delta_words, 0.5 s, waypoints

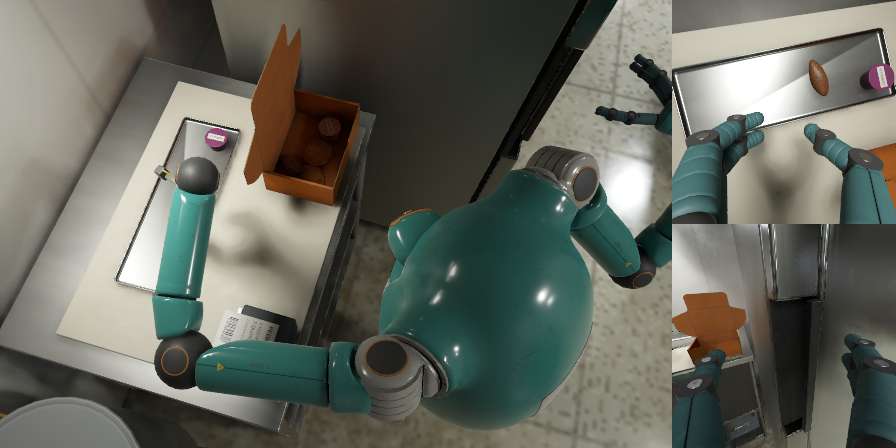R 574 898 675, -77 7 63, 63 0 77, 126, tips 0 -75 146, 12 74 147, -12 74 147. L -288 1056 490, -27 94 22, 51 -6 86, 44, tips 0 31 146, 12 -30 147, -12 -30 147. Base. Camera 1186, 1 92 39, 100 -1 0

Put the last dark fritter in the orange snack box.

R right 0t500500500 L left 32 down 43 away 105 tipnear 4 ccw 23 tipleft 1 close 1t500500500i500500500m500500500 B500500500
